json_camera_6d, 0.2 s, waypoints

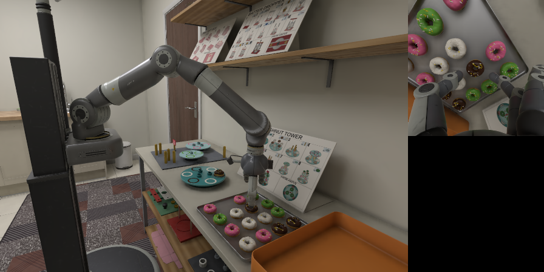R 186 231 819, 0 97 24, 26 -23 94, 57, tips 0 -41 176, 30 121 161, 0 40 178, -30 121 161. Base. Camera 1246, 0 -97 -24
{"arm": {"position": [0.186, 0.231, 0.819], "rotation": [-0.964, -0.067, 0.256, 0.264, -0.231, 0.936], "gripper": 0.057, "thumb": [0.000, -0.041, 0.176], "index": [0.030, 0.121, 0.161], "middle": [0.000, 0.040, 0.178], "ring": [-0.030, 0.121, 0.161]}, "base": [0.000, 0.000, 0.000]}

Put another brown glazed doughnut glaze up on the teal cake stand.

{"arm": {"position": [0.185, 0.253, 0.825], "rotation": [-0.964, -0.067, 0.259, 0.267, -0.229, 0.936], "gripper": 0.058, "thumb": [0.000, -0.041, 0.176], "index": [0.030, 0.124, 0.157], "middle": [0.000, 0.039, 0.178], "ring": [-0.030, 0.125, 0.156]}, "base": [0.000, 0.000, 0.000]}
